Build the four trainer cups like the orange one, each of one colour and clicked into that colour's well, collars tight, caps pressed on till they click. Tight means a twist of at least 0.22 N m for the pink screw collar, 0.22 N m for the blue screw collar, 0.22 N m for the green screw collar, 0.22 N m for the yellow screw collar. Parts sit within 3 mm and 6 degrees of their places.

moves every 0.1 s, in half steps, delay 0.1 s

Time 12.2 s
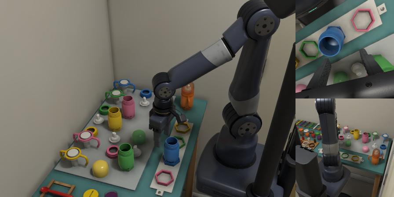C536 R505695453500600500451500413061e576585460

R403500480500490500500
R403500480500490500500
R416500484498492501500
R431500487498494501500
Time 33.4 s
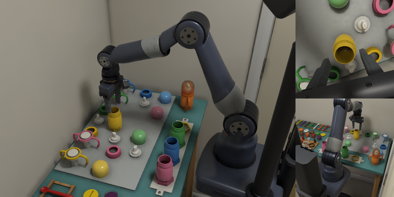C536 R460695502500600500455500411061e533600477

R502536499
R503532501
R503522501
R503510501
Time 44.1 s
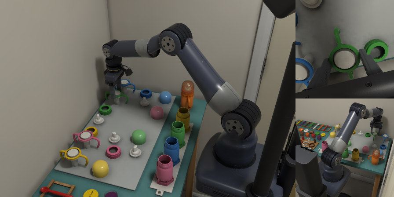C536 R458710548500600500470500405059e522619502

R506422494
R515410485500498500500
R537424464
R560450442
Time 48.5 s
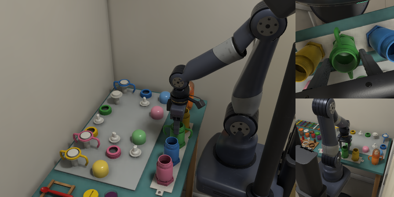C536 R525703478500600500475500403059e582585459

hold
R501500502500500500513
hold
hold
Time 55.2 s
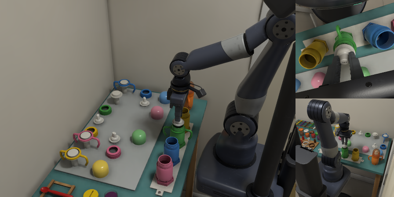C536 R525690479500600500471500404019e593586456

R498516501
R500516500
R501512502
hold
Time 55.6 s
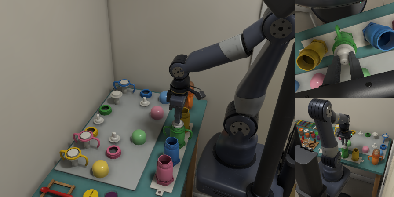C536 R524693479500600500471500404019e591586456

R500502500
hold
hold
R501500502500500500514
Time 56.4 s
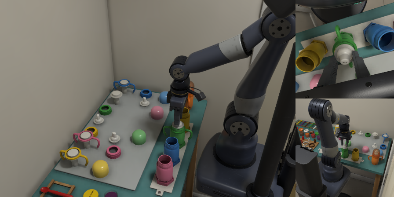C536 R524693479500600500471500404033e591586456

hold
R496478502500498500500
R487458509500498500514
R457462530498496501500
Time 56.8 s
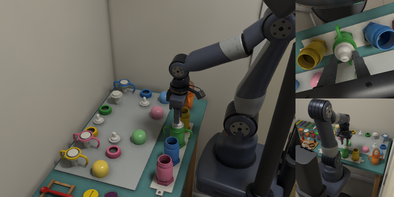C536 R524690479500600500471500404033e592586456

R427482549500494500532
R412502560500492500500
R410512561500492500500
R410514561500494500500
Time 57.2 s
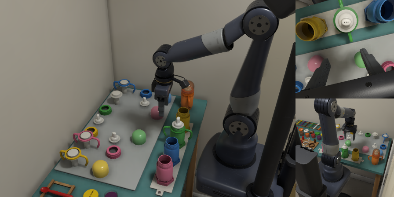C536 R508688490500600499476500403068e579585460

R408516562501494502500
R410518561501492502500
R410518561501492502500
R412516560501492502500
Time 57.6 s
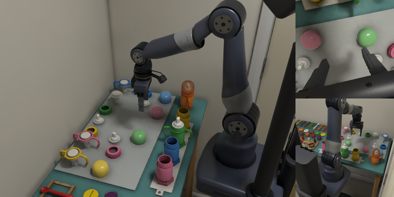C536 R488692503500600499481499402069e557589470

R412514560501492502500
R410516561501494502500
R410516561501494502500
R412518560501492502500
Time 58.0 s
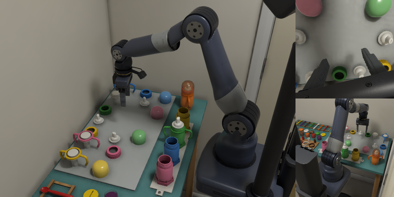C536 R469695516500600499486499401069e539597480

R414522559501492502500
R418536554500494500500
R425548550500494500500
R449558535501494502500
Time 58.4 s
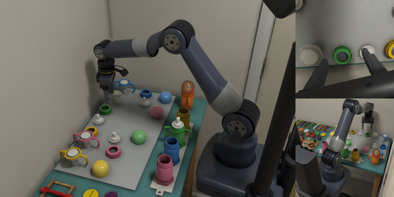C536 R450702529501600499492499400069e523611490

R477560517501494502500
R494548506
R498532501501498502500
R502514499
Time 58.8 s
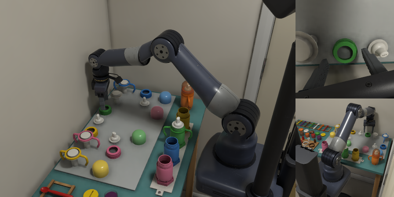C536 R445714532500600499495499400069e515622495

hold
hold
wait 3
R504498498
hold
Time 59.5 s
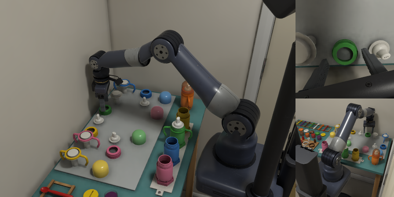C536 R445715532500600500496500400069e514623495

hold
hold
R502520499
R502542499
R502538499
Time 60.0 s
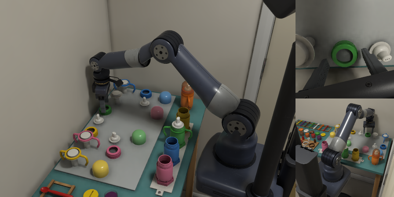C536 R445718532500600499496499400069e514623495

R503518501
hold
hold
R502498499500500500485
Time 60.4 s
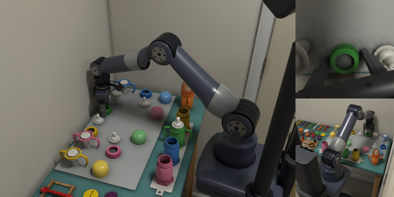C536 R445723532500600500496499400069e513625496

hold
hold
hold
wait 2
R509476495500494500500
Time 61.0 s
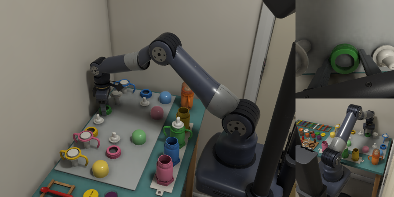C536 R445723532500600500496500400057e513625496

R519454489500484500500
R542444472501476502500
R565448457500472500500
R579452448500468500500
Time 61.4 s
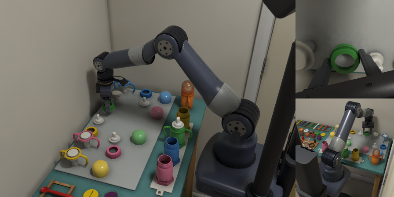C536 R452714528499600500509500400057e518618493

R584458445500468500500
R584462445499468498500
R585464447499468498500
R587464446499468498500
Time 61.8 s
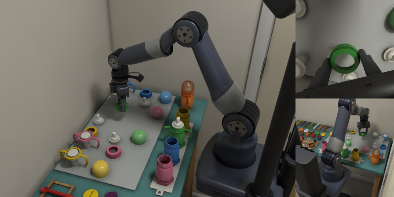C536 R469705516500600500533500406057e532602484

R585462447500468500500
R584462445500468500500
R584464445499468498500
R584464445499468498500
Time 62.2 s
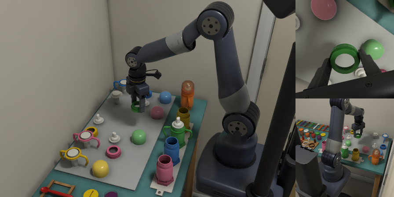C536 R487697504499600500555500416057e550591474

R585464447499468498500
R585464447500468500500
R582464446500468500500
R584464445499468498500
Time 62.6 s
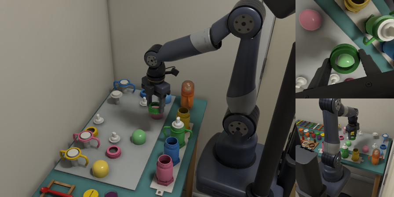C536 R505689492499600500573501432057e570586464

R581468449499470498500
R573482453499474498500
R556498465499478498500
R534512479500484500500
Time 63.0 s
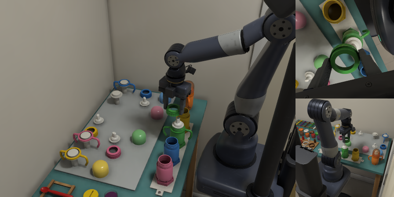C536 R521683481500600500586500449057e592586456

R516518491500492500500
R504512498499496498500
hold
R498500501500500500500
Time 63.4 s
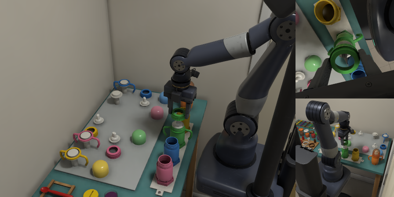C536 R525686479500600500589499455057e596587455

hold
R500502500500500500508
R502522499
R502542499
R503548501
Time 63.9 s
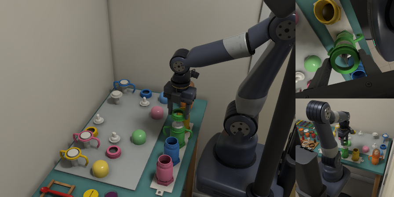C536 R525688478500600500589500455057e594587455

R503544501
R501532502
R500520500
R503514501
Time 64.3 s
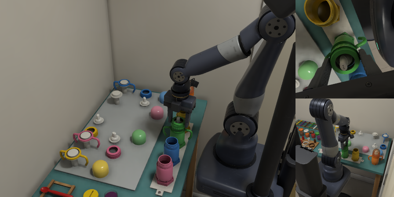C536 R525697479500600500589500455057e588586457

R503508501500508500500
R502504499500544500500
R504500498499582498500
R504500498499600498500
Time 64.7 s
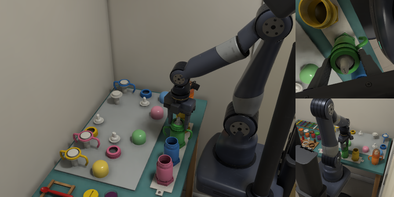C536 R525699479500600500577500436057e587586458

R504500498498602501500
R504500498498604501500
R502500499499604498500
R502500499499606498500
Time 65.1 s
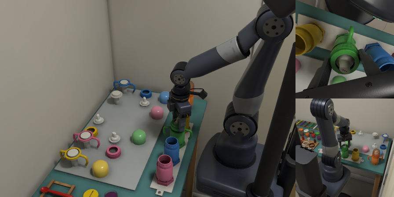C536 R525699479499600500511500401057e587586458

R502500499500604500500
R502500499498602501500
R500500500497604499500
R500500500497606499500
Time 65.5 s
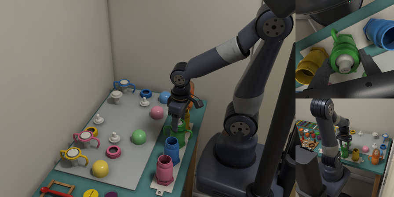C536 R525699478500600501447500416057e587586458

R500500500500604500500
R500500500500602500500
R500500500500604500500
R501500502500606500500
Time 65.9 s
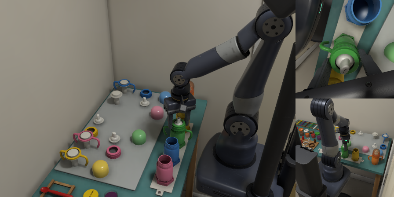C536 R525699478500600500403500477057e587586458

R501500502498602501500
R501502502498604501500
R501500502499604498500
R500500500499604498500
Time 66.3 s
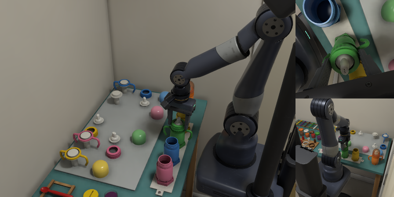C536 R525699478499600500415499553057e587586458

R502500499499602498500
R503500501500604500500
R503500501498596501500
R501500502497560499500
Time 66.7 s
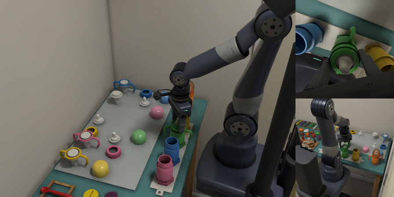C536 R525700479500600501477499597057e586586458

R500500500499522498500
hold
hold
hold
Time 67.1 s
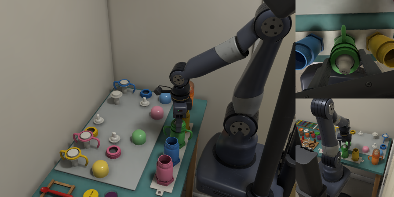C536 R525700479500600500504500600057e586586458

hold
R500502500
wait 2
R501502502500500500510
R501502502500500500508
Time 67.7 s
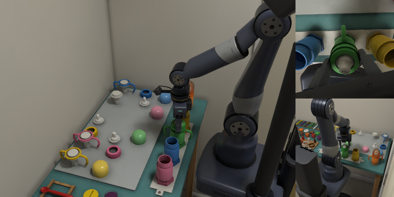C536 R525700479500600500504500600058e586586458

hold
hold
R500500500500492500500
R500498500500454500500
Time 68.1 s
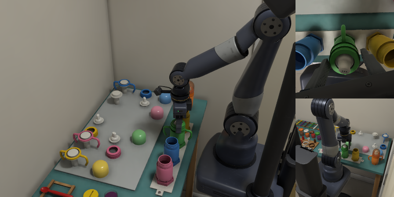C536 R525700479500600500503500600065e586586458

R500496500500416500500
R500496500500396500500
R500498500500394500500
R501498502500394500500
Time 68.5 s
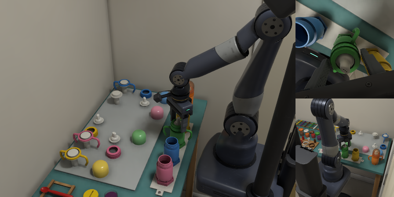C536 R525699478500600501444500583065e586586458

R501500502500392500500
R500500500500394500500
R500500500500394500500
R501500502500392500500
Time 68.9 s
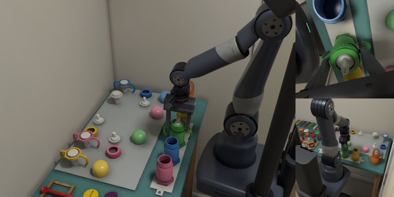C536 R525699478500600500402500518065e586586458

R501500502500392500500
R500500500500392500500
R500498500500394500500
R500498500500394500500
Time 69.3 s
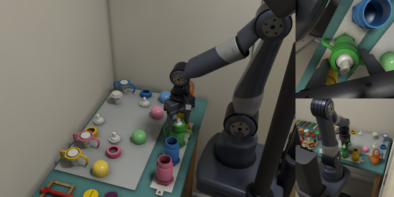C536 R525699478500600500420500441065e586586458

R501500502500394500500
R501500502500392500500
R500500500500392500500
R498500501502394499500
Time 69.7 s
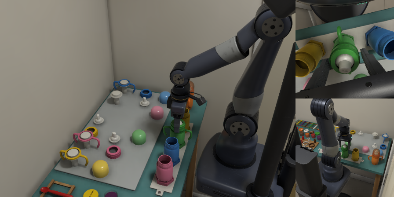C536 R525699478500600499487499401065e586586458

R499500503502394499500
R501500502500392500500
R500500500500394500500
R500500500500394500500
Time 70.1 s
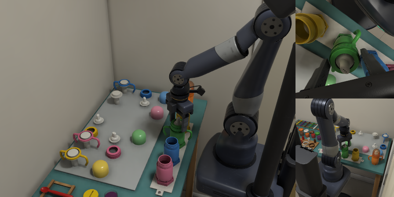C536 R525699479500600500563500422065e586586458

R500500500500394500500
R501500502500392500500
R501498502500394500500
R501498502500394500500
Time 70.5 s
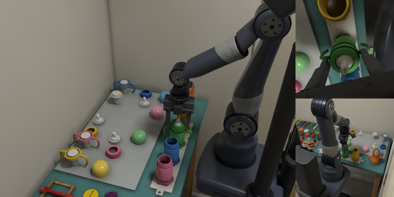C536 R525699479501600500600499501065e586586458

R500500500501400502500
R500500500501436502500
R500500500500476500500
hold
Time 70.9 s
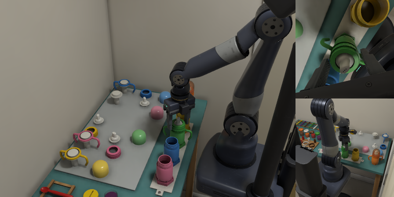C536 R525699478500600500588500547065e586586458

hold
R501500502500502500490
hold
hold
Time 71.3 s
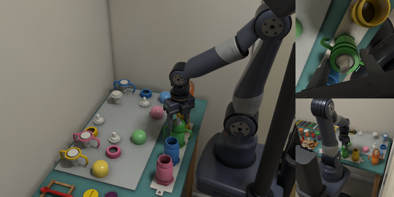C536 R525699479500600500588500547058e586586458

hold
R500500500500506500500
R500500500498544501500
R500500500498586501500
R500500500500604500500
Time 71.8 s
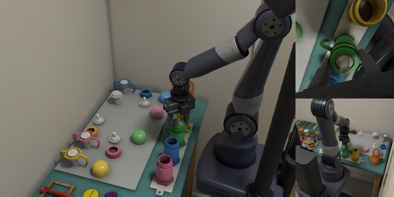C536 R525699479500600500594500535057e586586458

R500500500500606500500
R500500500498606501500
R500500500498606501500
R500500500500608500500
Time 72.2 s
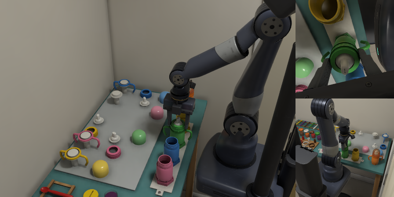C536 R524700479500600500590500457057e586586458

R500500500500608500500
R501500502498608501500
R503500501498608501500
R502500499500606500500
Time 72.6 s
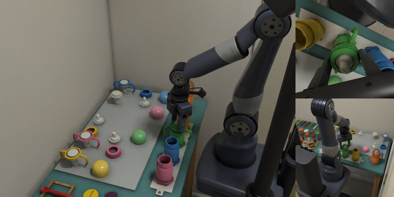C536 R524700479500600500532500405057e586586458

R502500499499606498500
R502500499497608499500
R502500499498608501500
R502500499498606501500
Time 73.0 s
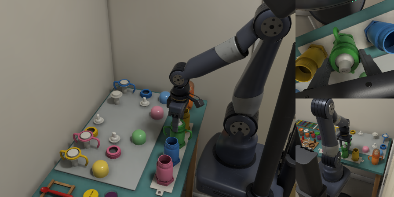C536 R524700479500600500454500411057e586586458

R502502499498608501500
R502502499498606501500
R500502500498606501500
R500502500498608501500
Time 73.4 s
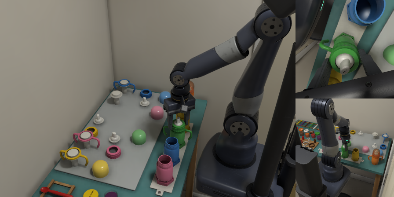C536 R525700479500600501404500471057e586586458

R500502500498608501500
R500500500498608501500
R500500500498608501500
R500500500500608500500
